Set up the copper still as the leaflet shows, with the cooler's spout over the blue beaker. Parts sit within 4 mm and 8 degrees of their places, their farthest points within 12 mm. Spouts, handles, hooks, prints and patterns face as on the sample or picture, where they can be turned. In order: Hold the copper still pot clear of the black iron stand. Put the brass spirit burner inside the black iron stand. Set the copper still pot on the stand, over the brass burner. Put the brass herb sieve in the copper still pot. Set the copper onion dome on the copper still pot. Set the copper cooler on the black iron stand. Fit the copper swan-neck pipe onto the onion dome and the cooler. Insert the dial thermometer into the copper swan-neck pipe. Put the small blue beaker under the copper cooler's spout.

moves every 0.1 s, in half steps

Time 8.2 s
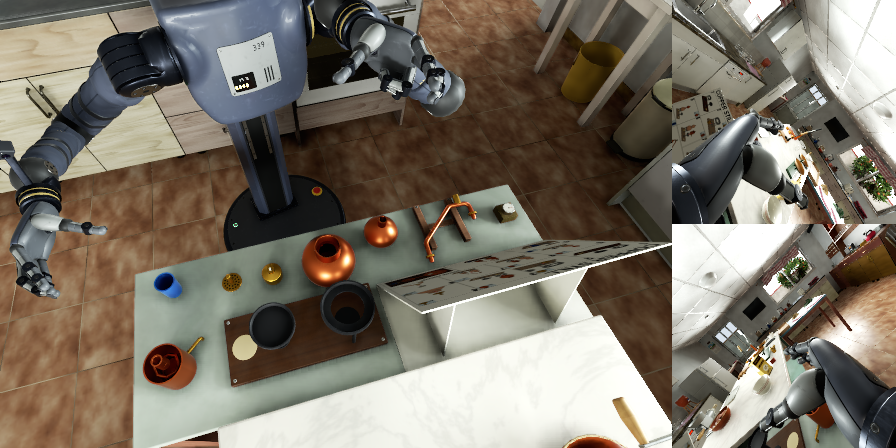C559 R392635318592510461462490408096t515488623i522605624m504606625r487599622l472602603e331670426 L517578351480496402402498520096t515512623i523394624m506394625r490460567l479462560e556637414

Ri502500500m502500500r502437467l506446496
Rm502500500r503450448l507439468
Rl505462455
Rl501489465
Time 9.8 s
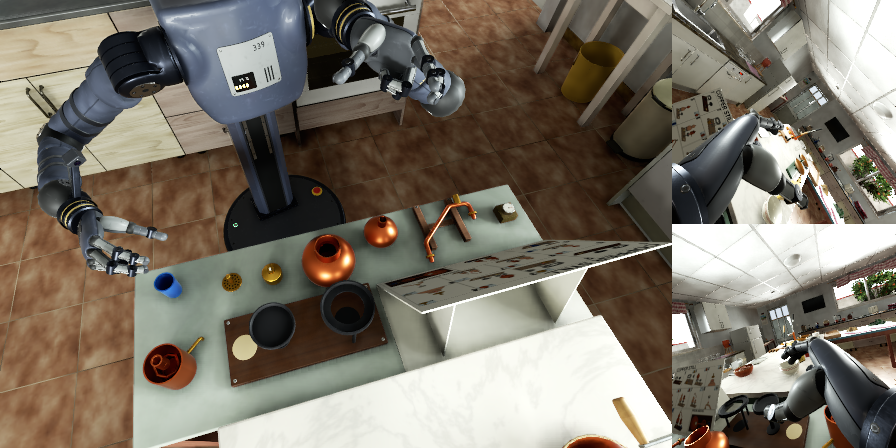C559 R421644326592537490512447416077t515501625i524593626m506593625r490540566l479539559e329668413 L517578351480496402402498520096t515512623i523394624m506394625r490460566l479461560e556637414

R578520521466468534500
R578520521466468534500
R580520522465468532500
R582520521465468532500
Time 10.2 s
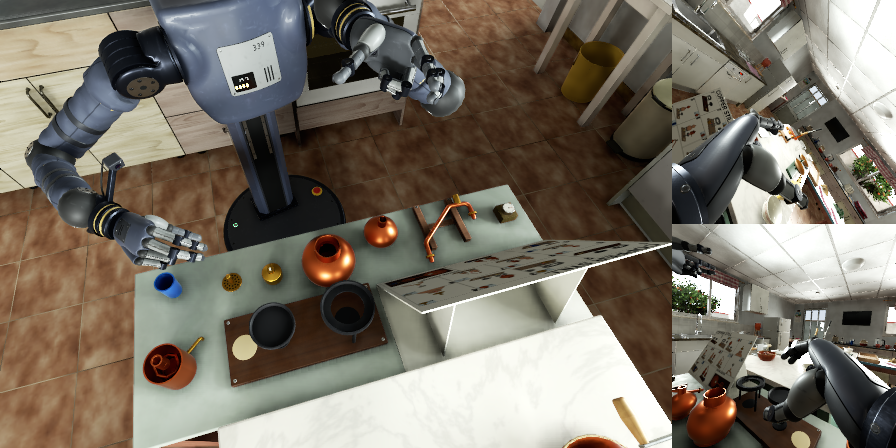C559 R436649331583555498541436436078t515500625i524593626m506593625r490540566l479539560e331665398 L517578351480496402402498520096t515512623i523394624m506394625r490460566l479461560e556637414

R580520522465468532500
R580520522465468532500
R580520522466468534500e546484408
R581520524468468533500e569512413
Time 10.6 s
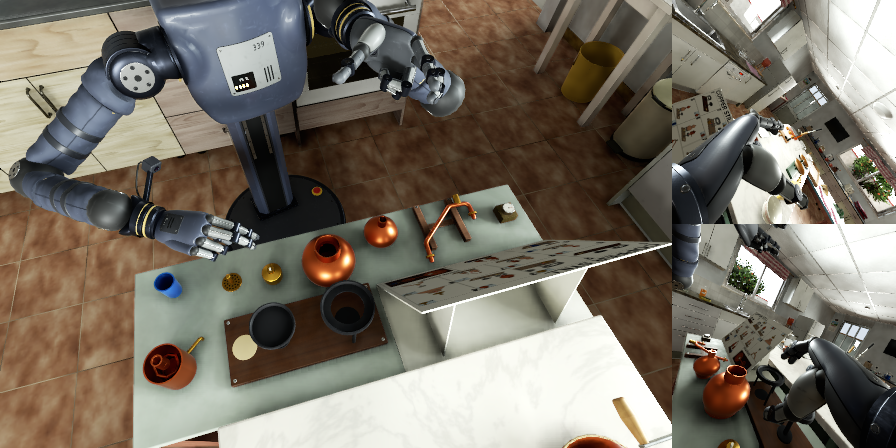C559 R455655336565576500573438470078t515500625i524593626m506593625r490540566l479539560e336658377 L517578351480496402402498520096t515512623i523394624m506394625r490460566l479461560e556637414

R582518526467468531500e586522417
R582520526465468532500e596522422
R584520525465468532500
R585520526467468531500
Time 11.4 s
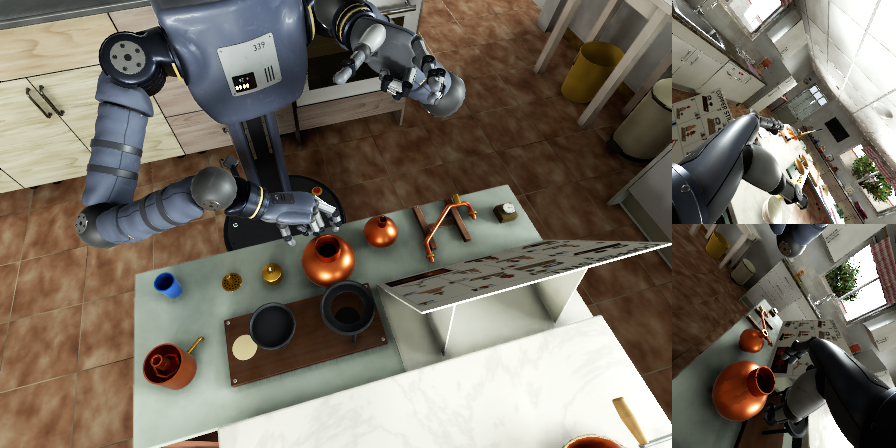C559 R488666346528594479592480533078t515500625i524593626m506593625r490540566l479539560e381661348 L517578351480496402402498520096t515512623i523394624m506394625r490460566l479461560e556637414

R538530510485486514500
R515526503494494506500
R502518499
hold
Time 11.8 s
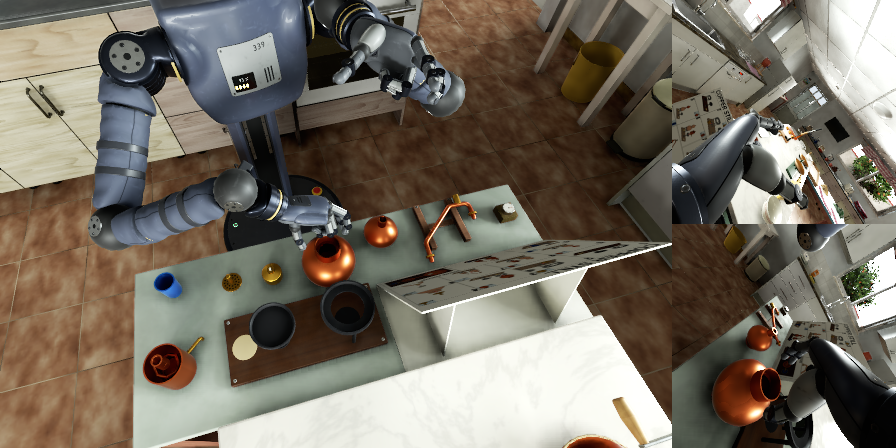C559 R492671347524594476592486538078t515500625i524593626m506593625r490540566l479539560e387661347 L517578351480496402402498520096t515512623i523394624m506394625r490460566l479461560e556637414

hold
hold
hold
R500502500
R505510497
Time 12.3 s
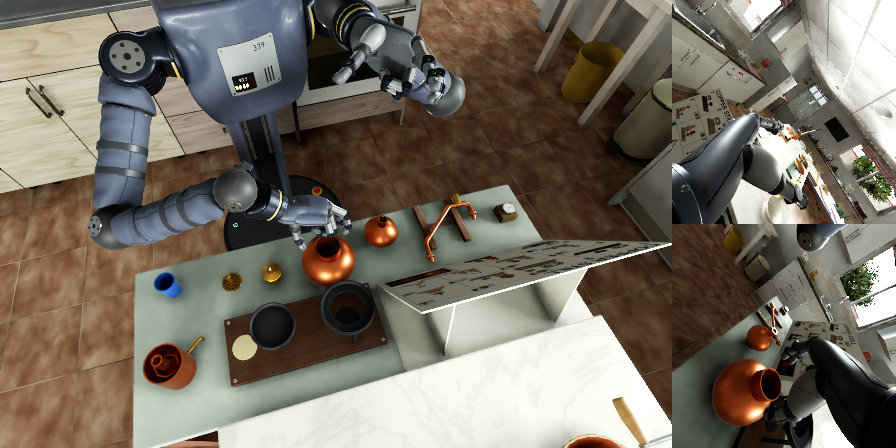C559 R492671347524594476592486537078t515500625i524593626m506593625r490540566l479539560e387661347 L517578351480496402402498520096t515512623i523394624m506394625r490460566l479461560e556637414

R510520494t500503500i500496500m500496500
R512534493499498498500t500504500m500495500
R510546494i500496500m500495500
R506540494t500504500
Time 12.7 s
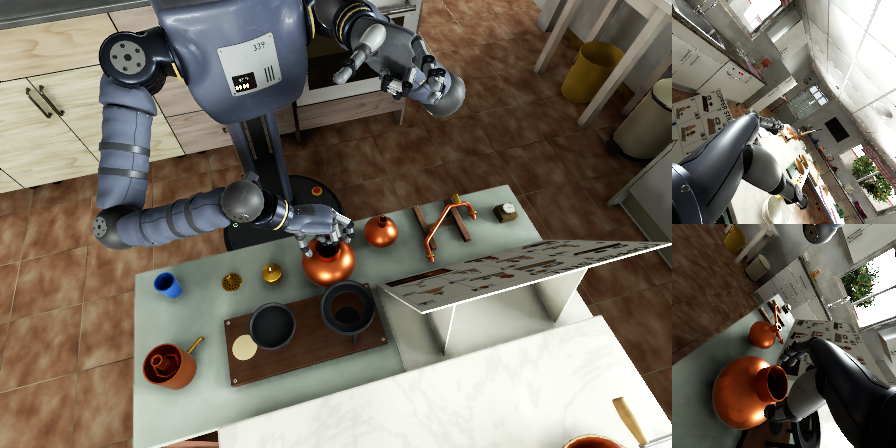C559 R494678345525594476591485538071t515503625i524589625m506589625r490540566l479539560e387664349 L517578351480496402402498520096t515512623i523394624m506394625r490460566l479461560e556637414

R502528496t500508500i500496500m500496500r500500499l500500499
R502512499t500502500i500499500m500499500r499500500l501500500
Rt500507500i500495500m500496500r500500499l500500499
Rt500498500i500501500m500501500r500500501l500500501
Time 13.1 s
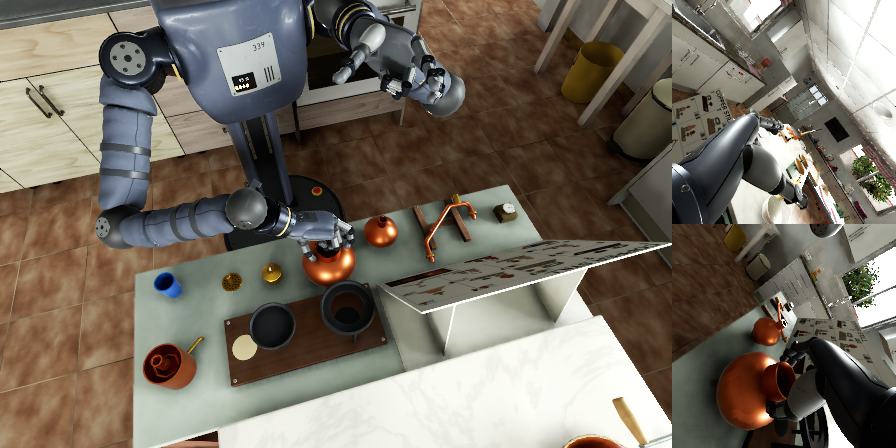C559 R494681345525594476591485538063t515508625i524586626m506586625r490540566l479539559e387666350 L517578351480496402402498520096t515512623i523394624m506394625r490460566l479461560e556637414

R500500500t500507500i500493500m500492500
Rt500502500i500499500m500498500r500500501
Rt501513499i500493500m500493499r500500498l500500498
Rt502526495i499487498m500488497r500500497l501500497
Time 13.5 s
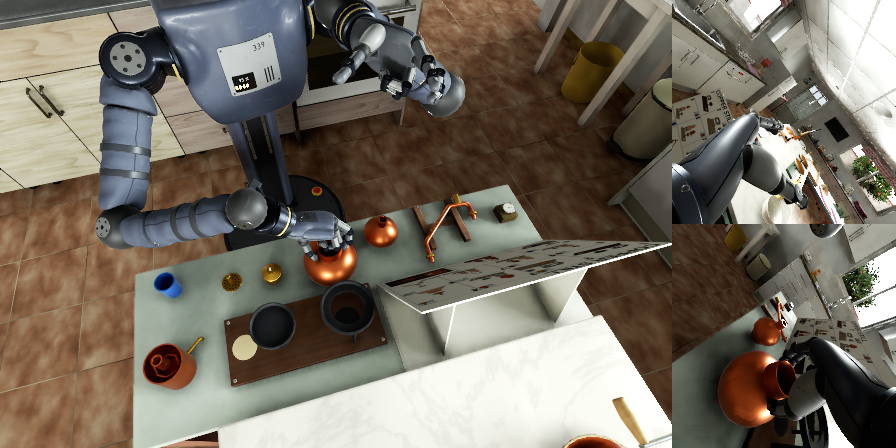C559 R494681345525594476591485538054t515513625i524582626m506582625r490540566l478539560e387666350 L517578351480496402402498520096t515512623i523394624m506394625r490460566l479461560e556637414

Rt503535491i499482497m500483495r500500497
Rm500484496r500500497l501501497
Rt504535490i498479496m500481495r500500497
Rr500500497l500500498
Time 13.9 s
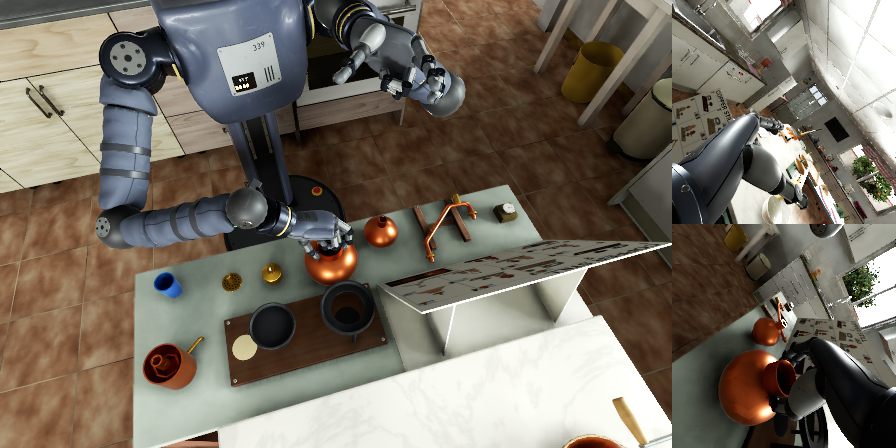C559 R494681345525594476591485538049t514517624i524581625m506580625r490540562l479540556e387666350 L517578351480496402402498520096t515512623i523394624m506394625r490460566l479461560e556637414

Rt504534490r500500497l500500498
Ri498480497l500500498
Rt504532491i498481497m499483496r500501497l500501498
R500496500t504530492i498482497m499484496l500501498 L497504499t500492501i500511501m500508500
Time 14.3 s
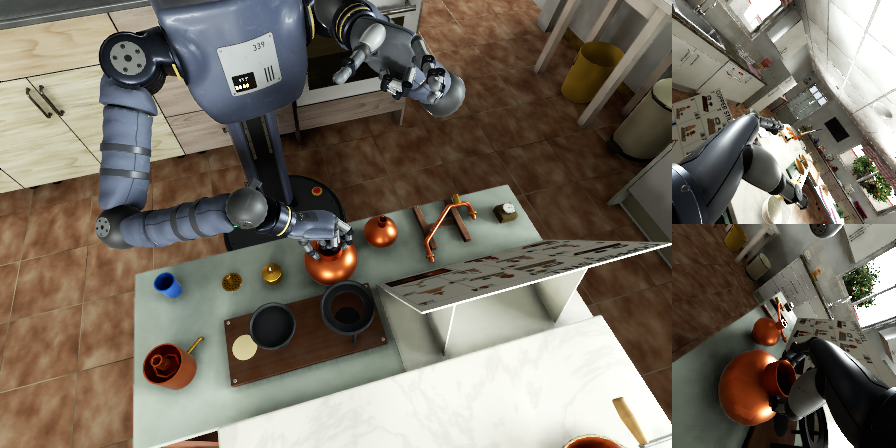C559 R494681345525594476591486538049t514516624i524580625m506579625r490541558l479541553e387666350 L517578351480496402402498520096t515512623i523395624m506394625r490460566l479461560e556637414

R500484500r500501498l500501498 L493514500503502498500t500488501i500515501m500512500
R491464496t503529493i499483498m500485497 L485530497507504496500t500488501i501513500m500512500
R474444492500502500500r499501499l500501499 L478548494511506496500t500495500i501504500m500505500
R453432484500504500500t501528493i499484498m500486497 L467564492517508493500t500494500i500502500m500505500e499526505
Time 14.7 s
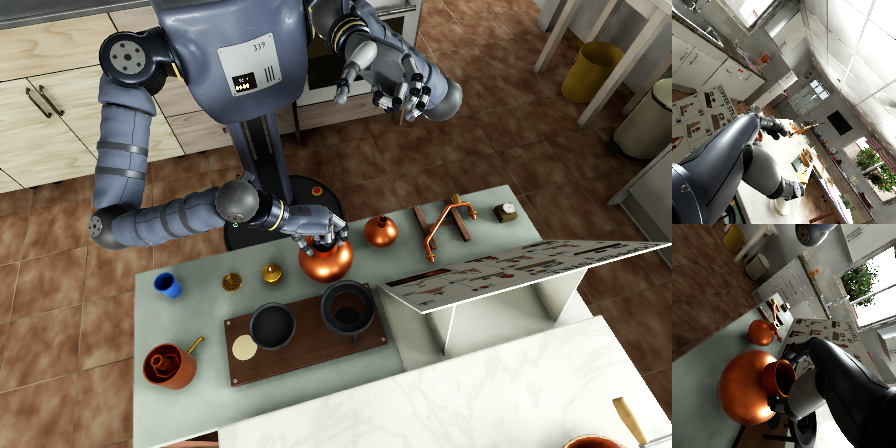C559 R491673344525594476592486537049t516516624i524580626m506579625r490542557l478542551e386662348 L513587350477503403403499523076t515499624i524409625m506407625r490460566l479461560e555640415

R433428477500504500500t501527494r500501499 L459578489519510489500t500496500i500503500m500502500l500500499e498528508
R423428471500504500500t500526494i498485498m500487497r500501499 L455586487520512491500t500485500i499509500m500507499r500499498l500500498e493532509
R424430466500504500500 L455590487520512491500t500495500i500502500m500502500r500500499l500500499e491534508
R430430456500504500500t500525495m500488497 L456590489522512490500t500502500i500497500l500500501e490532506
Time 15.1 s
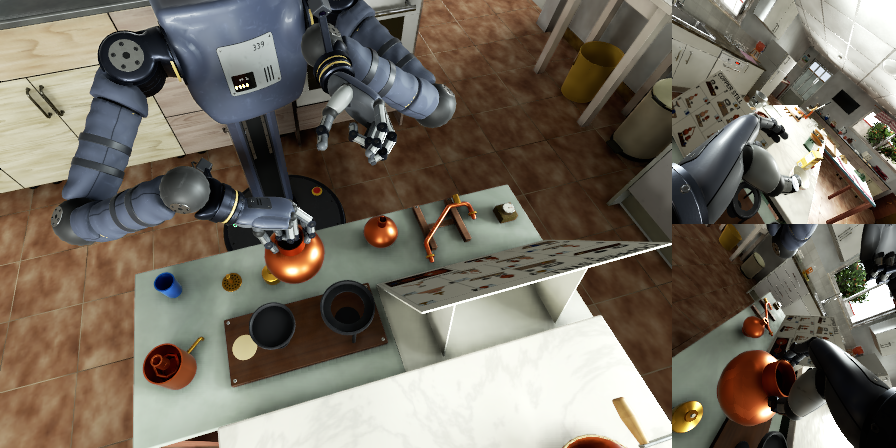C559 R474657337524594475593485535049t515515624i524580626m506579625r490543556l478542551e374654347 L503606347470520407405503531061t515490624i523415625m506411625r490460565l479461559e554647416

R437432444501506502500i499486498 L457590490522512490500r500500501l500500501e490530506
R446432432 L456590493522512490500e490530506
R455436424500504500500 L458590495522512490500e489530504
R463440417500504500500t502528494i498486498m500487497 L459590497522512490500e487528505
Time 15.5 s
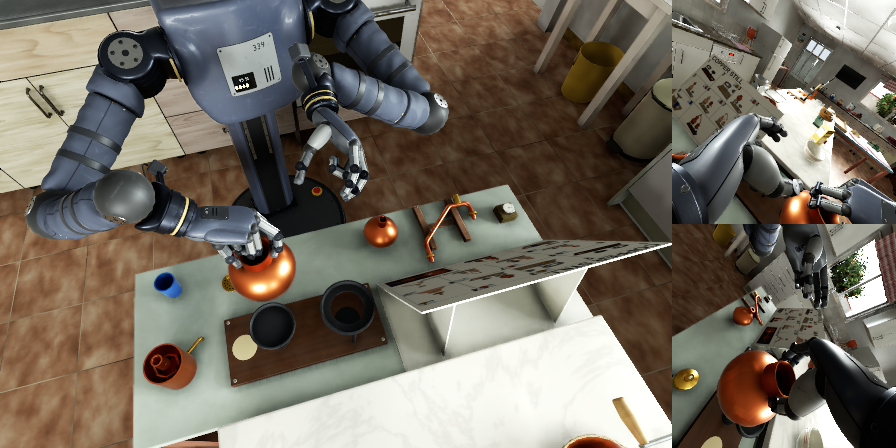C559 R463643321523594474594485531049t514515624i524579626m506579625r490543556l478542551e369646345 L493627346464537414409504540069t515495624i524411625m506411625r490460566l479461560e551654417

R468442414500504500500t502530493i498485498 L457590498522512490500e486528504
R472446417500504500500t502531492i498484497m500486496 L455590499520512491500e483526503
R475452426500504500500 L456590500520512491500e483526503
R481462444 L458590499522512490500e483524503
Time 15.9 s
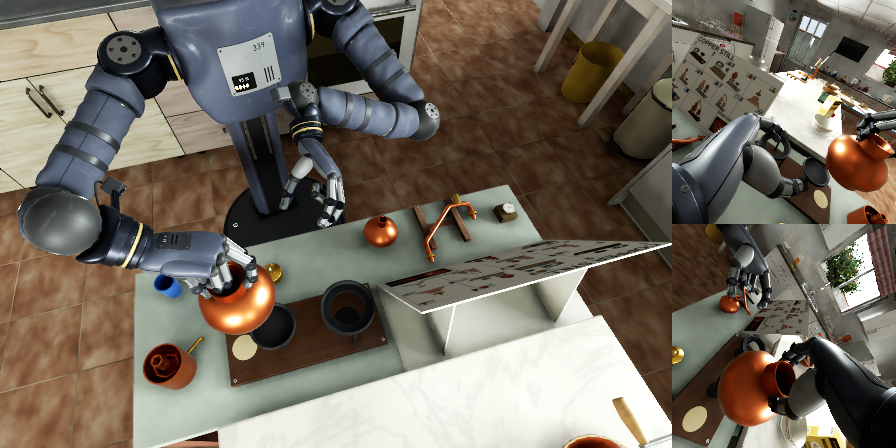C559 R457632304523594474595485529049t514515624i524579625m506578625r490543556l478542551e372638342 L483647346460552425413504549069t515495624i524411625m506411625r490460566l479461560e548660418

R486474464498502501500 L458590499522512490500e481524500
R493486481 L456590500522512490500e478524499
R499494494500502500500 L457590502520510491500e477522497
Rt503530493 L457592502520510491500e476522498
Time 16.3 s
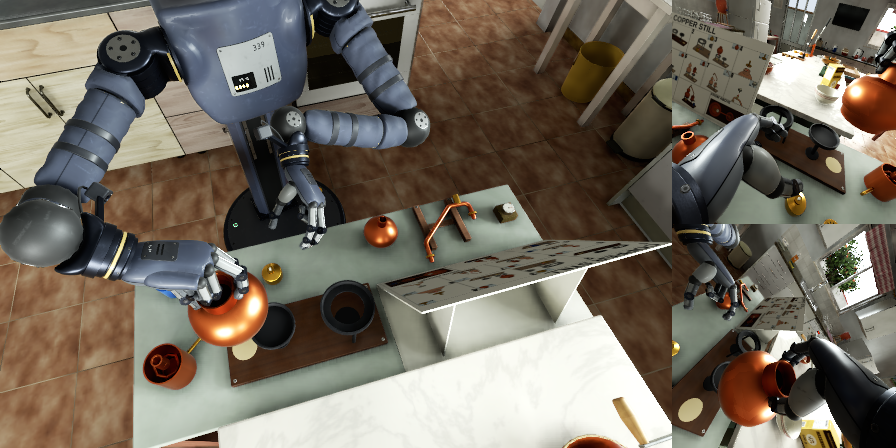C559 R456630300522594474595485528049t514515624i524579625m506578625r490543556l478542551e374635341 L474668346459566437417503556069t515495624i524411625m506411625r490460566l479461560e543665418

L456592500522512490500e474522495
R498498501t502529494i499485498m500487497 L461584497520512491500e474518495
L467574496514508492500e477516497
Rt502528494i499486498 L476558495509504495500e481514500
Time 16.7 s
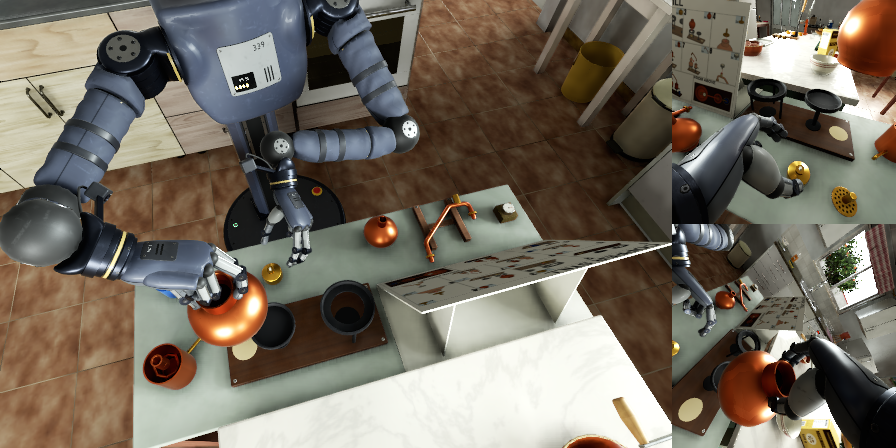C559 R455630300522594474595485528049t515515625i524579625m506578625r490543556l478542551e374635341 L466686346460576449422501562069t515495624i524411625m506411625r490460566l479461560e538669417

L485538495
L495520496
hold
hold
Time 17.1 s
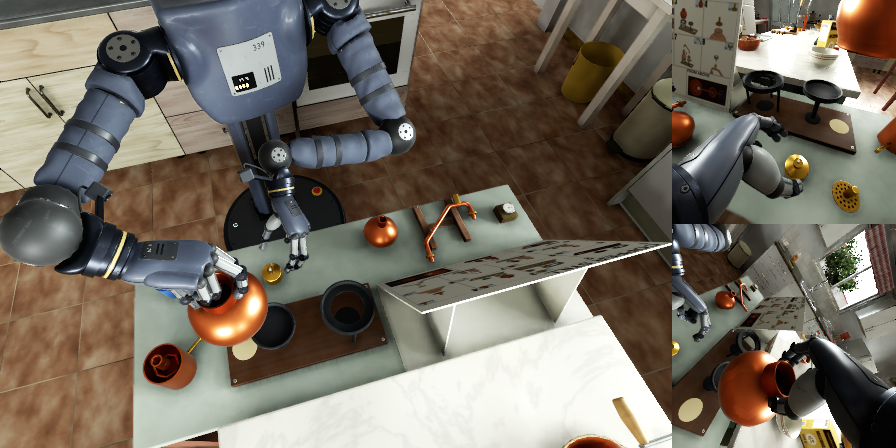C559 R456630300522594474595485528049t515515625i524579625m507578625r490543556l478542551e374635341 L465690345460577450422500562069t515495624i524411625m506411625r490460566l479461560e536671418

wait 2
L499508498t500496500i500504500m500504500
L494518494t500495500i500505500m500505500
L489532490500502500500i500505500m500505500
L487542487t500497500i500502500m500501500
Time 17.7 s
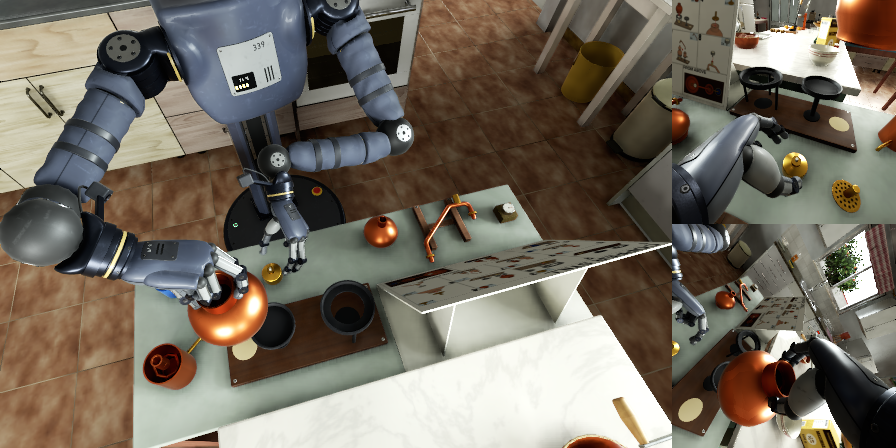C559 R456630300522594474595485528049t515515625i524579625m507578625r490543556l478542551e374635341 L463694344460577450422500563061t515491624i524415625m506415625r490460566l479461560e534672418

L489544486t500489499i500505500m500505499r500500498l500500498e488510500
L488542488t500497500i500502500m500502500r499500500l501500500e488508500
L492530491t500501500i501500500m501500500r500500501e491508501
L495520496t500505500i500498500r500500501l500500501e494506501
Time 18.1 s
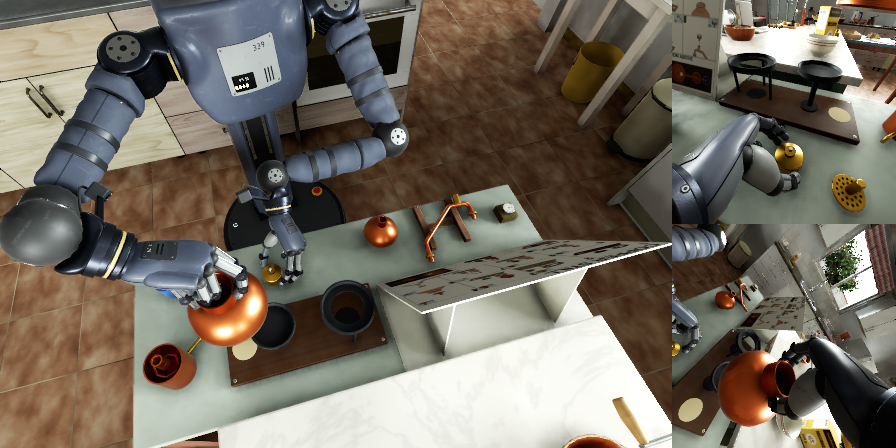C559 R456630300522594474595485528049t515515625i524579625m507578625r490543556l478542551e374635341 L461703341459577450422500563053t515486624i524418625m506418625r490460566l479461559e532675418

Li500499500
L500502500
Lt500495500i500504500m499504500
Lt500487500i500512500m499512500
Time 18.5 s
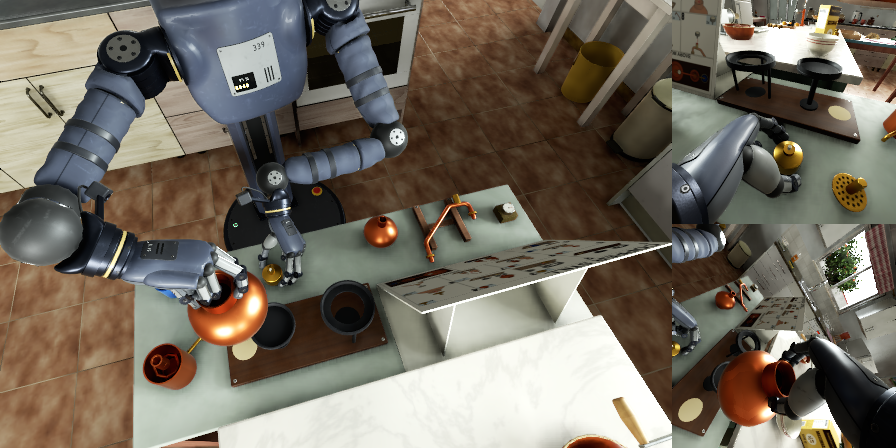C559 R456630300522594474595485528049t515515625i524579625m507578625r490543556l478542551e374635341 L461704341460577450422500563053t515487624i524419625m507418625r490460566l478461560e531675418

Li500512500
Lt500499500i500501500m500501500
Lt501494499i499502499m500500499r500500499l501500499
Lt501484497i499506499m500504499r500500497l501500497
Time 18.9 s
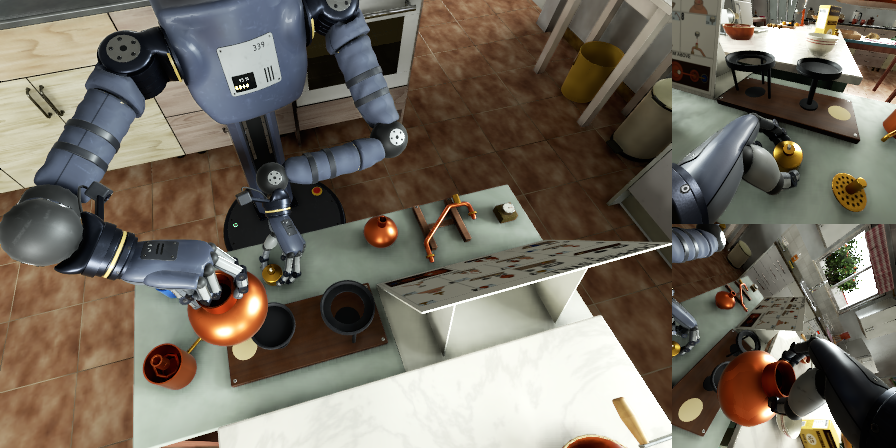C559 R455630300522594474595485528049t515515625i524579625m507578625r490543556l478542551e374635341 L461704341460577450423500563043t515481624i524424625m507423625r490460565l479461559e531675418

Lt502477495i499511498m499509498
Lt501480495r500500497l501500497
Lt502478495i499514497m499512497r500500497l501500497
Lt502479495r500500497
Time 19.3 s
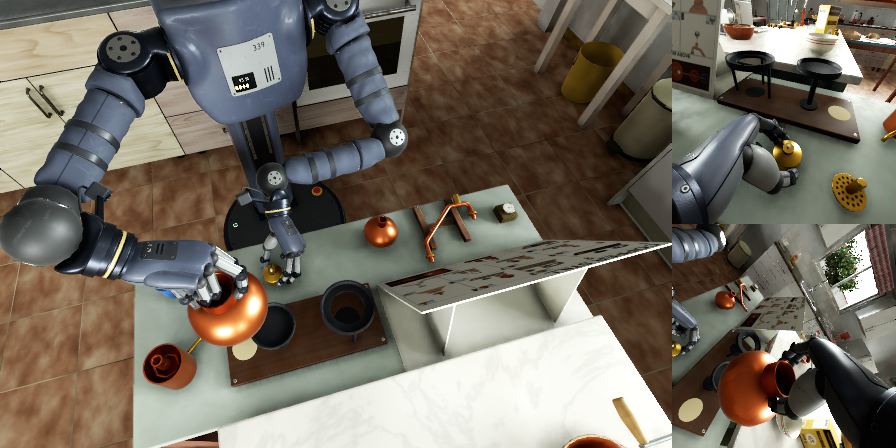C559 R456630300522594474595485528049t515515625i524579625m507578625r490543556l478542551e374635341 L461704340460577450422500563040t515479624i524425625m507424625r490460561l479461555e531675418

Lr500500497l500500498
Lr500500497l500500498
L500490500
L503480501500498500500
L520470495498488501500t502478495r499499498l500499499
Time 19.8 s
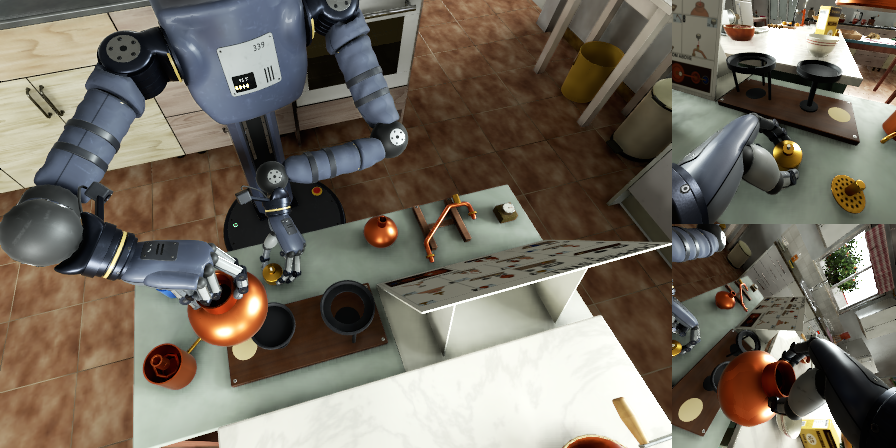C559 R456630300522594474595485528049t515515625i524579625m507578625r490543556l478542551e374635341 L461702340460577450422500563040t515480624i524425625m506424625r491460558l479461553e531675418

Rt503528494i498486498m499488497 L541468490500474500500
L563476481500458500500e492496491
L581488476501448502500r500498499l500499499e488498491
L589494473501444502500e483500491
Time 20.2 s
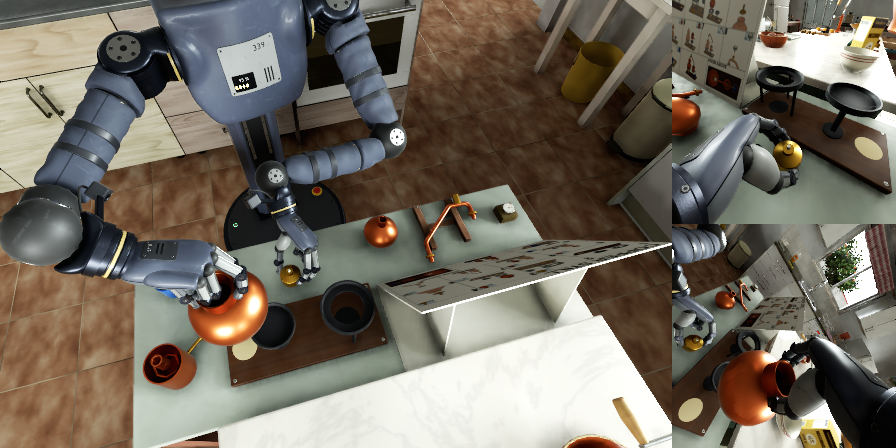C559 R455630300522594474595485528049t515515625i524579625m506578625r490543556l478542551e374635341 L475697336475577441408499538040t515480624i524425625m506424625r490459557l478460552e530674417

Rt502529493i498485498m500487497 L587496474500442500500e478500487
L587496474500442500500e475496482
L585496471502444499500e476492479
Rt502531492i499484497m500486496 L567500460502458499500e476486475
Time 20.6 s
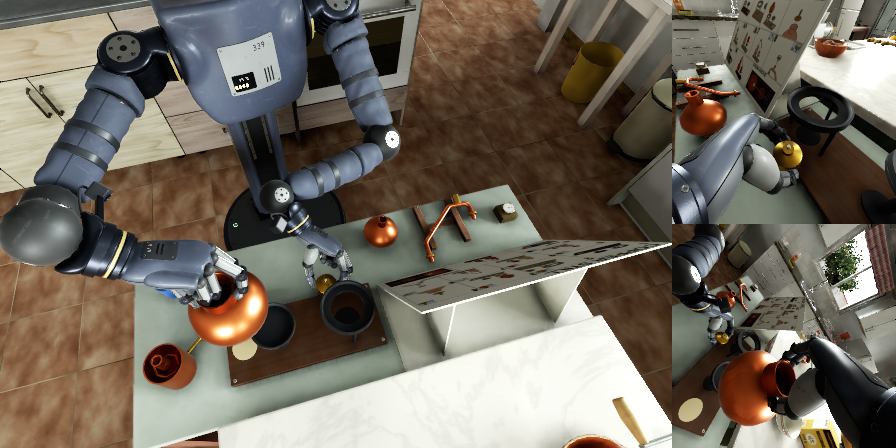C559 R456630300522594474595485528049t515515625i523580626m506578625r490543556l478542551e374635341 L495697330502577436400499496040t515480624i524425625m506424625r490458556l478459551e526673413

L547504454500474500500e479484475
L528504460
L513502474499496498500
L505500488
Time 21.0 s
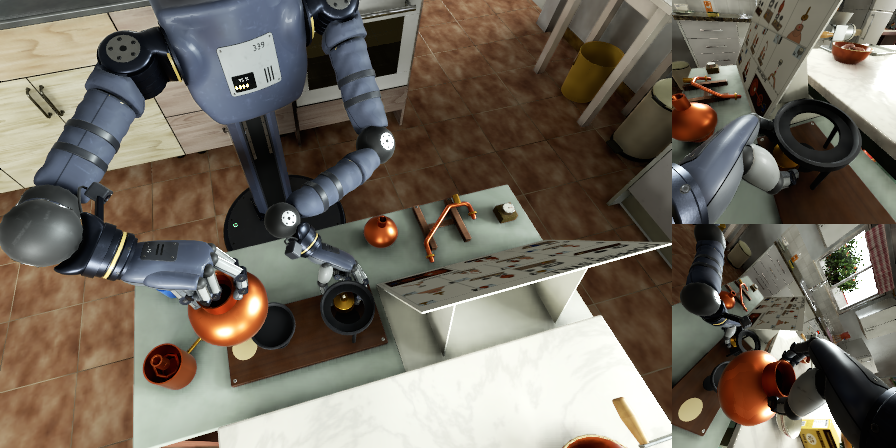C559 R456630300522594474595485528049t515515624i524580625m506578625r490543556l478542551e374635341 L502698322510577437401499484040t515480624i524425625m506424625r490458556l478459551e522670409

Rt502529493 L501498497
hold
hold
Rt501528493i498485498m500487497 L497504502500502500500
L495510503
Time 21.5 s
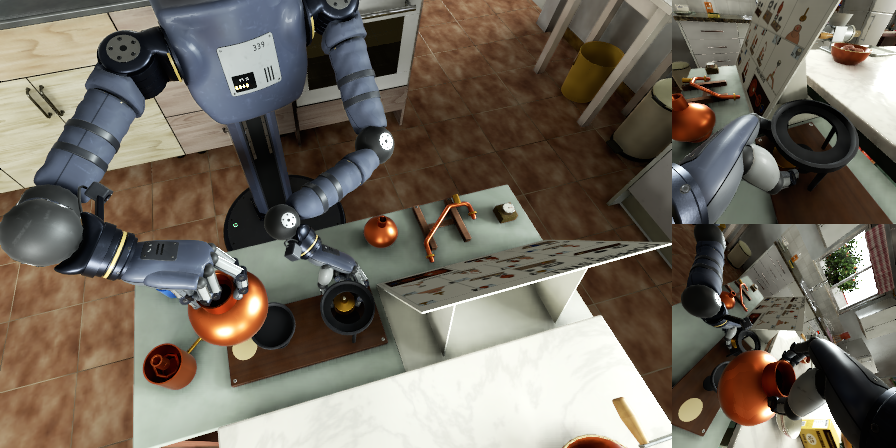C559 R456630300522594474595485528049t515515624i524579625m506578625r490543556l478542551e374635341 L502698321510577437401499484040t515480624i524425625m506424625r490458556l478459551e522670409

L497514502
L498512501t502483496i499509498m500508498r500499500l500499500
L498508501t501494499i500503499m500503499l500499500
Lt500501500i500499500m500499500r500501500l500501500
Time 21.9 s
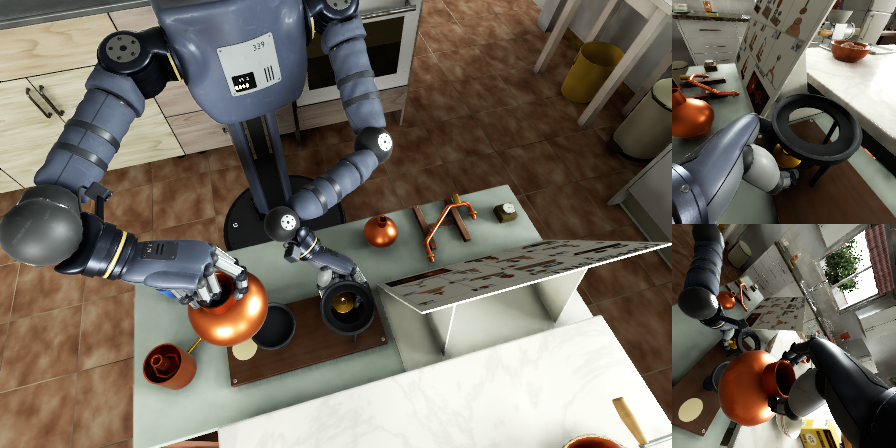C559 R456630300522594474595485528049t515515624i523580625m506578625r490543556l478542551e374635341 L502700321510577437401500485041t515481624i524425625m507424624r490457556l478458551e521671410

Lt500502500i500498500m500498500r500501500l500501500
Lt500503500i500497500m500497500
Lt500503500i500496500m499495500
Lt500506500i500496500m499492501r500500503l500500503
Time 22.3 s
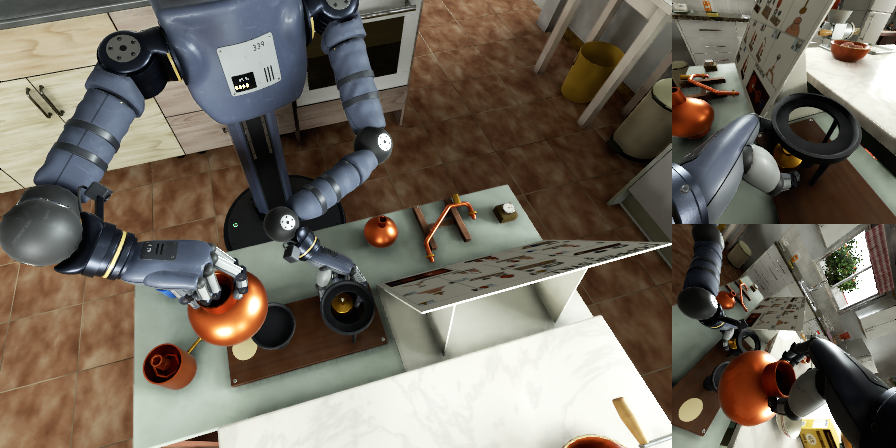C559 R455630300522594474595485528049t515515624i523580625m506578625r490543556l478542551e374635341 L501700321509577437401500485047t515484624i524421625m507422624r490458556l478459551e521671410

Lm499492501r500501504l501501503
Lt500503500m499492502r500501507l501501506
Lm499493502
Li499499500r500500504l501501504
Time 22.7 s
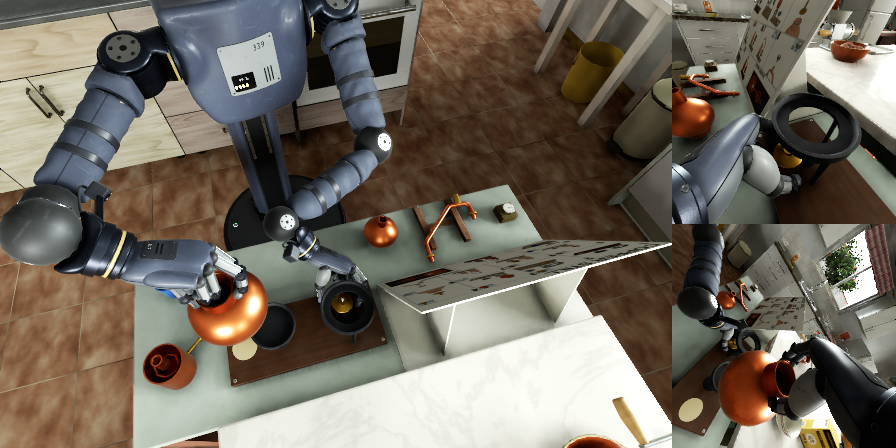C559 R455630300522594474595485528049t515515624i523580625m506578625r490543556l478542551e374635341 L501700321510577437401500485056t515489624i524419625m507417625r490460563l478460557e521671410

L502504503498498501500l500500502
Rt500528494i499485498 L501504506498494501500m499495501r500500502
L500504512501488502500l500500501
L496504516501482502500e489492490
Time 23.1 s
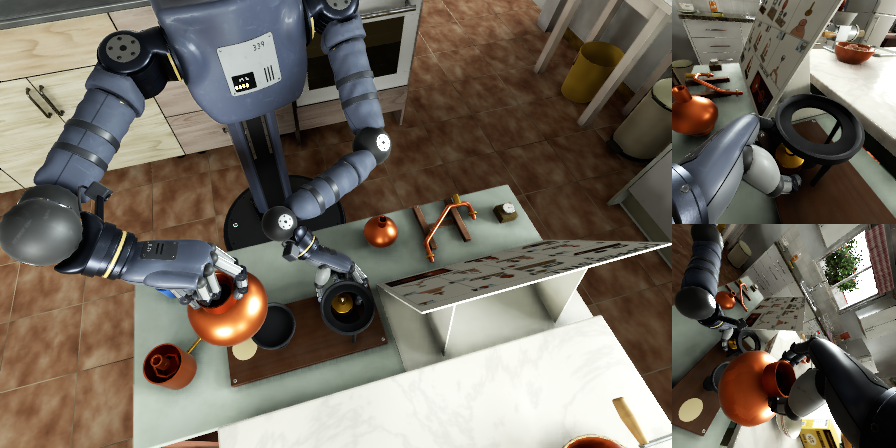C559 R455630300522594474595485528049t514515624i524579626m506578625r490543556l478542551e374635341 L501700322512577437402500480058t515489624i523418625m507413626r490459566l478461559e520672410

L493502523501476502500m498499500e488486484
L492502526500474500500t500496500i500504500m499503500e485486483
L493502520500478500500t500495500i500505501m499511500e487486487
L487500513499486503500m499511500e505454469
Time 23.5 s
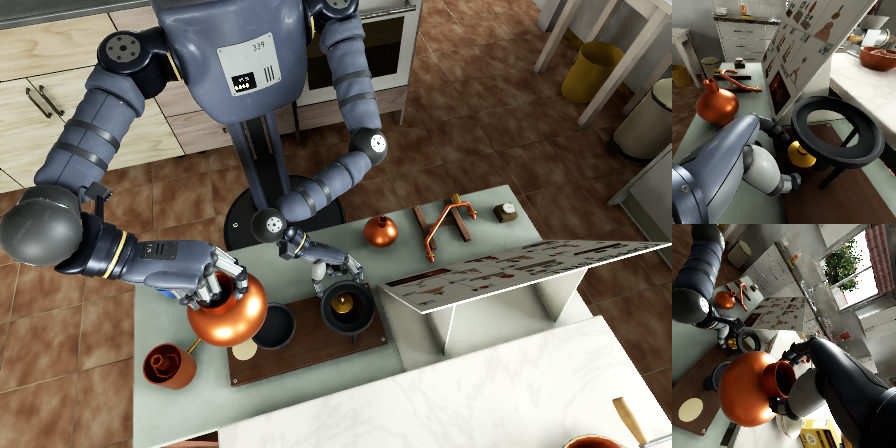C559 R455630300522594474595485528049t513515624i524579626m506578625r490543556l478542551e374635341 L500700327523576440407500464053t515486624i523421625m507415626r490460566l479461559e517669406

L493502511499488503500t500491500i500508500m499512499e524420454
L505502509501488502500t500489500i500512500m499513500e518438468
Rt503527494i499487498m500488497 Lt500490500i500506500m500511500e505478488
L499502503t500497500i500505500m500505500
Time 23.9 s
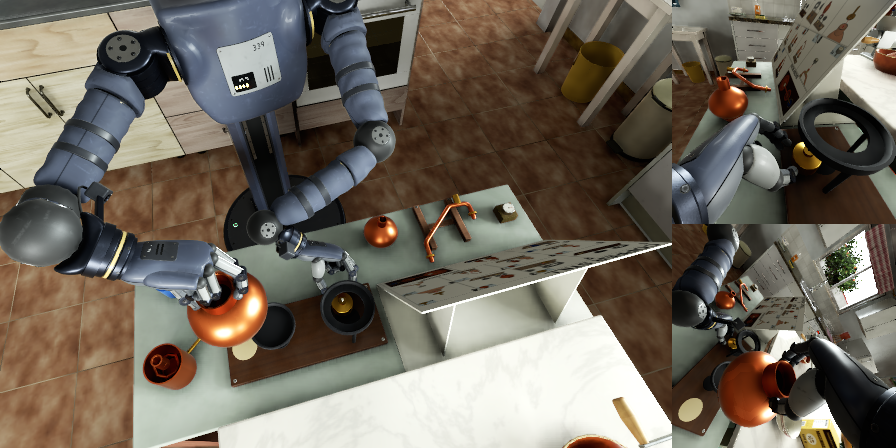C559 R456630300522594474595485528049t513515624i524579626m506578625r490543556l478542551e374635341 L500700329527576441410499457029t515475624i523432626m507430626r490459566l479461559e520657400

Rt503528494i498486498 Lt500497500m500504500
Rt502529493m500487496 L497502499500500500500t500497499i500504499m499502499
Lt501489497i500507498m499506498r500500498l500500498
Rt503530493i499485498 Lt502482495i499510498m499510497r500500497l501500497
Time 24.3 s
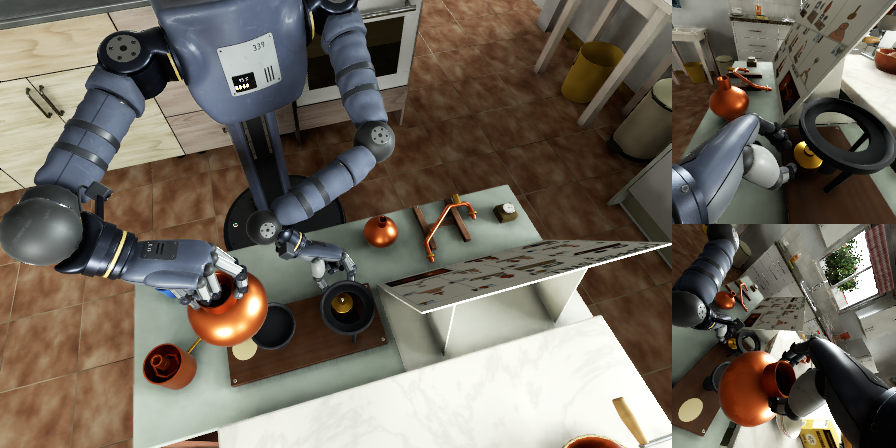C559 R456630300522594474595485528049t514515624i524579626m506578625r490543556l478542551e374635341 L500700329527577442410499457020t515470623i523436625m506434624r490459565l478461559e520658400

L501500497i499508498
L501498490t499508503i501494502m500497502r499500500l501500500
L500498484500498500500t498514504i501491502m500493503r500500502l500500502
L504498479m501492503r500500502
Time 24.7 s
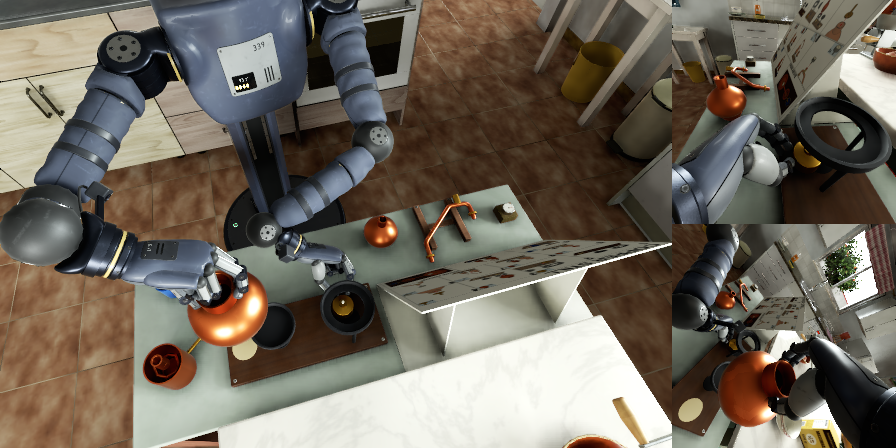C559 R456630300522594474595485528049t514515624i524579626m506578625r490543556l478542551e374635341 L500700327527577442410499457015t515467624i524436625m506437624r490460564l479461558e519657399

L506500475i500498500m501494502r500500502l500500502
L508502474
L507502477m500497501
L507502480
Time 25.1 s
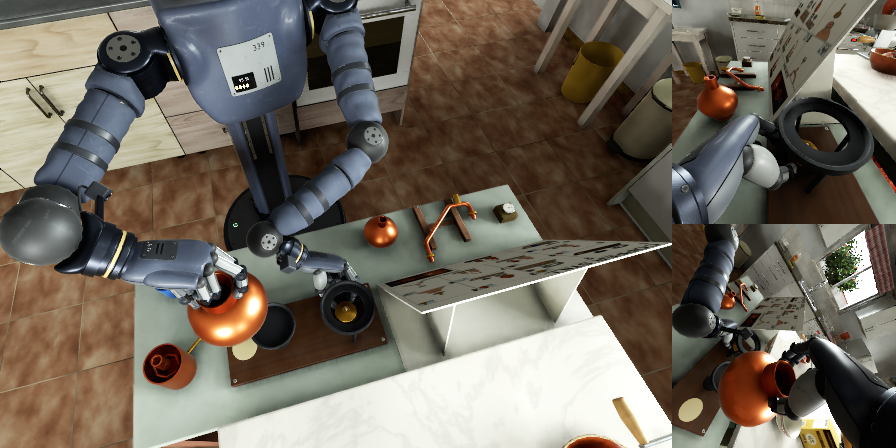C559 R456630300522594474595485528049t514515624i524579626m506578625r490543556l478542551e374635341 L501700322528577442410499456023t515472624i524434625m507433625r490460566l479461560e516656398

L507502484
L504502491m499499501
Lm499500501
hold
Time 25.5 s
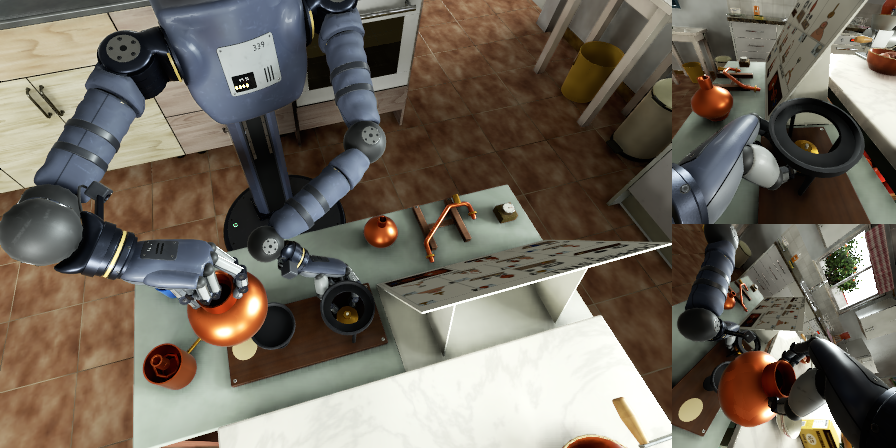C559 R455630300522594474595485528049t514515624i524579626m506578625r490543556l478542551e374635341 L502700320528577442410500456024t515472624i524434625m506432626r490460566l479461560e515655397

hold
L498496508502504503500m500501500
L494490517509508507500
L491476536515516510500e545488509
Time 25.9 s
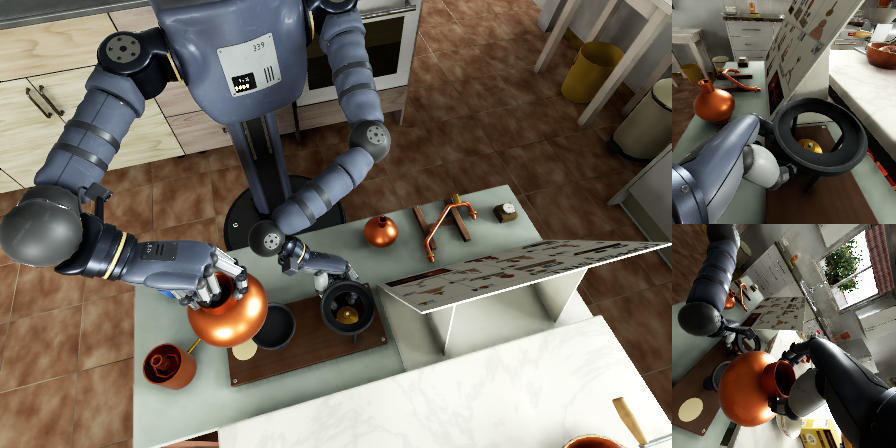C559 R456630300522594474595485528049t514515624i524579626m506578625r490543556l478542551e374635341 L501699322523580444408498460023t515472624i524434625m506433626r490460566l479461560e517655398

R502498503 L485460553520524514500e558484512
R510500506 L481450567525530518500m500501499e572462511
R523504507498498501500 L478444573530534519500e574438507
R544510511 L477444576533538520500e566436510
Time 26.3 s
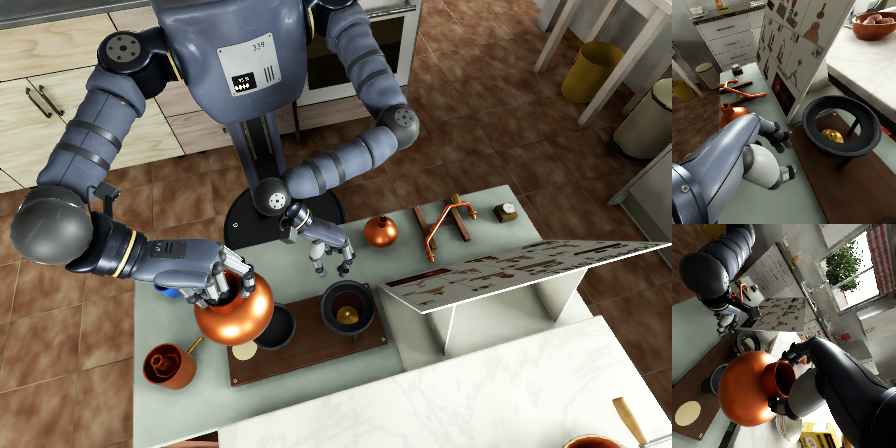C559 R458630301522594474595485528049t514515624i524579626m506578625r490543556l478542551e375636340 L496689335503589455403493479023t515472624i524434625m506434625r490460566l479461560e532647400

R565518515501496502500 L479452571532542518500t500504500i500495500m500495500e558446515
R582522521501494502500 L487466549523548515500t500513500i500487500m500487500e558444519
R593524524498494501500 L496482525513554511500t500515500i500486500m500486500e556452525
R599526525498494501500 L501490513508556509500i500490500m500490500e551472531
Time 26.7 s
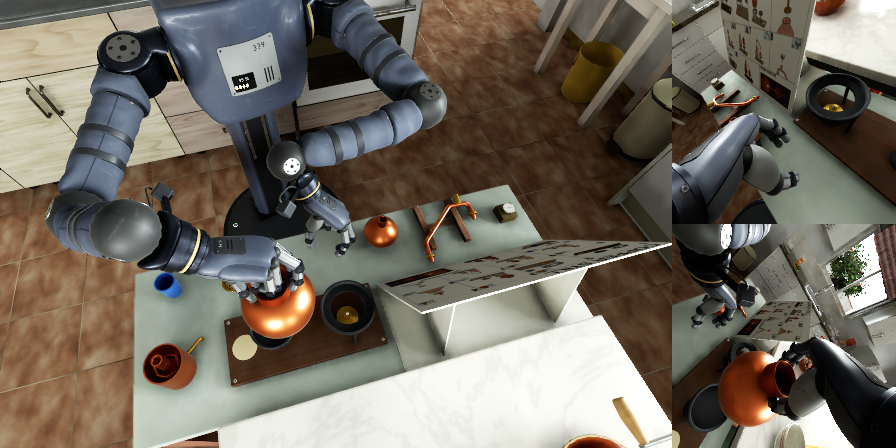C559 R477636305522594475594487532049t514515624i524579626m507578625r490543556l478542551e386637338 L492682347479595476403483517048t515485624i524421625m506421625r490460566l479461560e544636404

R599526525498494501500 L501492509505558509500e549484536
R599526525498494501500t504529493i498485497m500487497 L501494509503558510500e549490540
R593528524500494500500 L500494507502556508500e544494539
R578532521500494500500 L501494506502556508500
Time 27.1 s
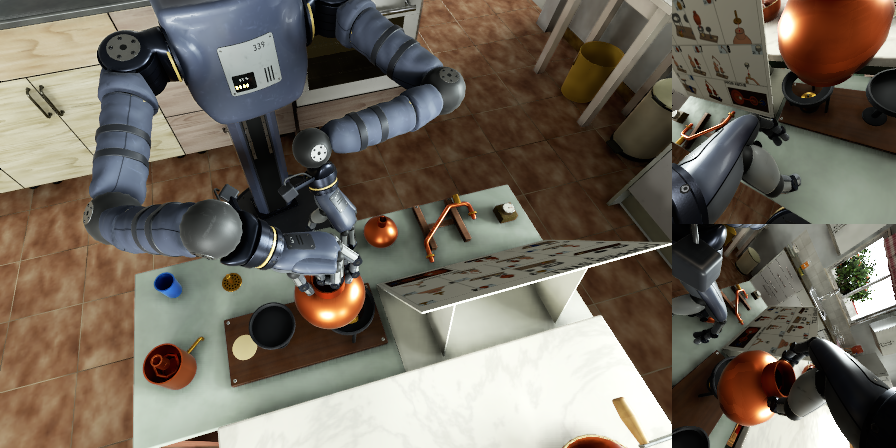C559 R498643311522594476592488537049t516515624i524579625m507578625r490543556l478542551e402638338 L492681349466593490420476555054t515488624i524419625m506419625r490460566l479461560e554633412

R556536516 L503494505502558508500
R530532508t502530493 L503494505501558506500
R508524502500500500500 L506492506499556503500
R498512501 L521484508491554493500
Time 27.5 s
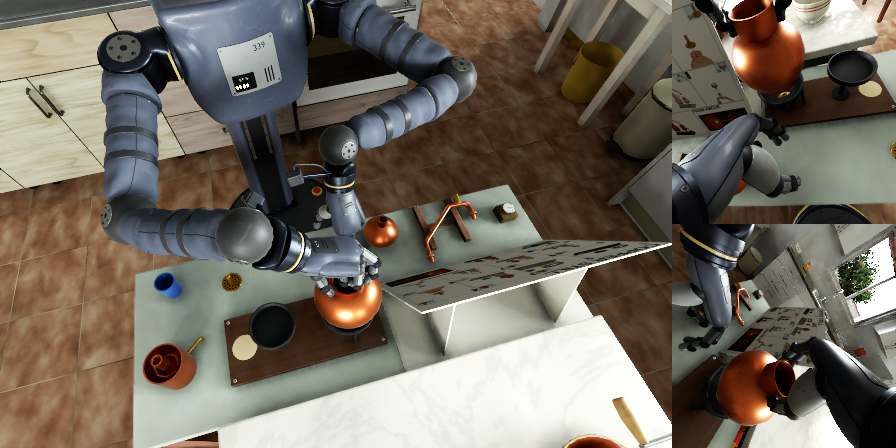C559 R504649312522594476592488538049t516515624i524579625m507578625r490543556l478542551e408641339 L493679351462592506451474583054t515488624i524419625m506419625r490460566l479461560e561633420

L539476512485550486500
R498498501 L553470515480546477500
L561466517477544472500
Rt501530493 L564466518474542471500
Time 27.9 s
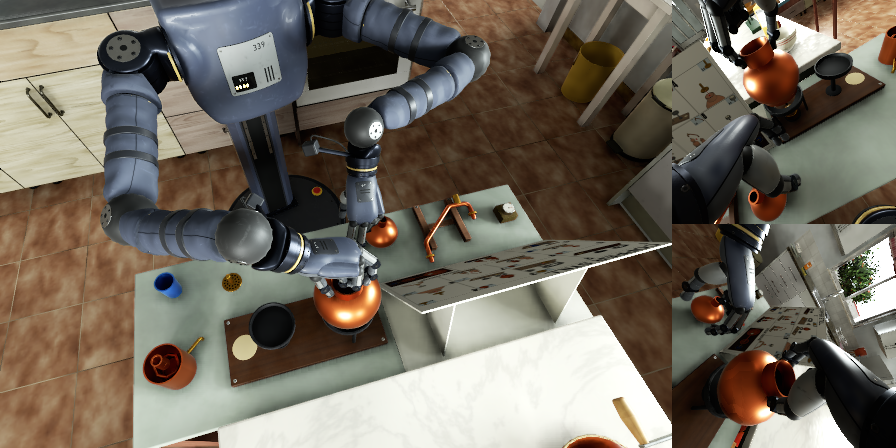C559 R504649312522594476592488538049t516515624i524579625m507578625r490543556l478542551e408641339 L506673354481598501481495598054t515488624i524419625m506419625r490460566l479461560e569628431

L564466518474542471500
L564468518475544473500
L564468518474544471500
L566468517474542471500
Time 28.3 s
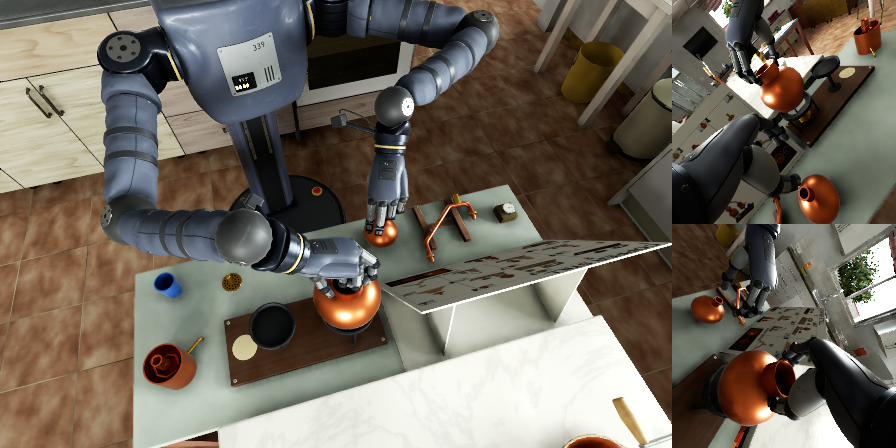C559 R504649312522594476592488538049t516515624i524579625m507578625r490543556l478542551e408641339 L521666357500599484514516598054t515488624i524419625m506419625r490460566l479461560e576625448

L564470518475540473500
L556472516479536475500
L548476514481532479500
L535484507486524485500
